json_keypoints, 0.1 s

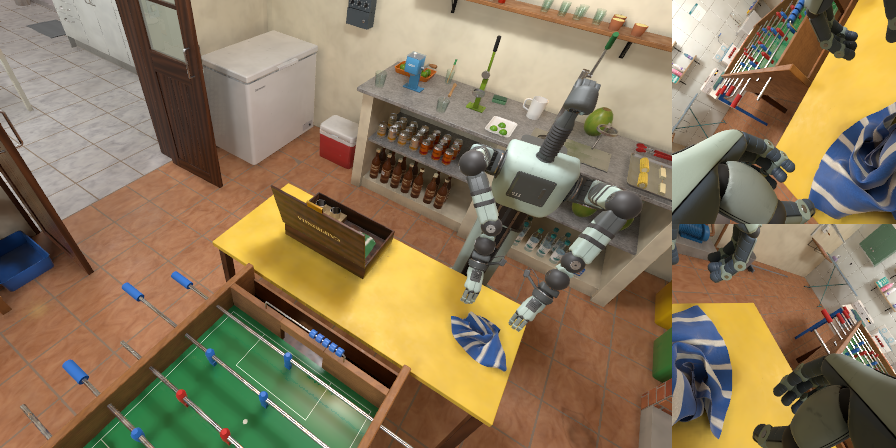R 563 -68 178, -1 0 -100, 99 13 -1, 31, tips 13 17 104, 17 61 105, 3 61 105, -11 61 102. L 584 100 180, 0 1 -100, -92 39 0, 30, tips 13 -18 105, 18 -61 105, 3 -61 105, -10 -61 102. Base. Camera 1500 -247 1281, -65 -26 -71, -45 89 8
{"right": {"points": [563.9, -68.1, 298.5, 538.1, -71.7, 178.6, 588.5, -65.1, 178.3], "thumb": [12.5, 17.5, 104.4], "index": [17.3, 60.8, 105.2], "middle": [3.3, 61.0, 104.7], "ring": [-10.6, 61.0, 102.1]}, "left": {"points": [584.1, 99.8, 300.1, 561.2, 110.2, 180.1, 606.9, 90.7, 180.0], "thumb": [13.1, -18.2, 104.5], "index": [17.7, -60.5, 105.2], "middle": [3.2, -60.6, 105.2], "ring": [-10.4, -61.2, 102.0]}, "base": [0.0, 0.0, 0.000]}

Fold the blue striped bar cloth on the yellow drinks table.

{"right": {"points": [563.7, -70.1, 298.5, 538.0, -73.4, 178.6, 588.4, -66.7, 178.3], "thumb": [12.4, 17.4, 104.4], "index": [17.2, 61.0, 105.6], "middle": [3.5, 61.2, 105.4], "ring": [-10.6, 61.1, 102.1]}, "left": {"points": [583.8, 97.7, 300.3, 561.1, 108.5, 180.4, 606.6, 89.0, 180.3], "thumb": [13.1, -17.9, 104.5], "index": [17.8, -61.2, 105.5], "middle": [3.5, -61.0, 105.1], "ring": [-10.4, -60.9, 102.0]}, "base": [4.8, 19.9, 0.001]}
